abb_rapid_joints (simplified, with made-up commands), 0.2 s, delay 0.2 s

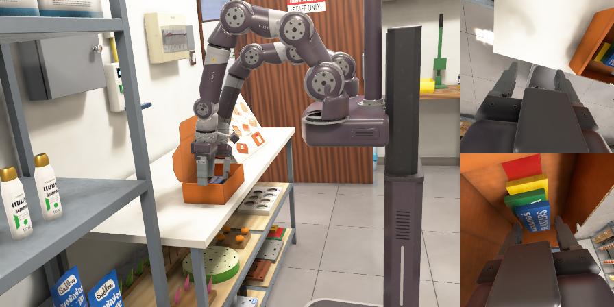R joints -10 64 15 76 59 36 46, 501 0 842, -2 50 -86, -100 -3 1, 65. L joints 7 26 35 100 -2 13 2, 430 238 923, 10 2 -99, 13 -99 -1, 73. Torso joints 780. Base. Camera -107 1370 1339, 35 -90 -27, -93 -34 -9
T_ROB_R: MoveAbsJ [-9.6,64.1,15.5,75.6,58.8,35.8,45.6], v10, fine, tool0;
T_ROB_R: g_MoveTo 64.8;
T_ROB_L: MoveAbsJ [7.2,26.4,34.7,99.9,-1.9,12.9,1.8], v10, fine, tool0;
T_ROB_L: g_MoveTo 72.7;
Set_torso [779.5];
Set_base [0.0,0.0,0.0];

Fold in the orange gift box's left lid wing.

T_ROB_R: MoveAbsJ [-9.7,62.3,15.4,77.1,58.2,36.1,46.3], v40, fine, tool0;
T_ROB_L: MoveAbsJ [5.9,4.8,70.2,82.3,-18.3,1.8,16.2], v800, fine, tool0;
T_ROB_L: g_MoveTo 32.7;
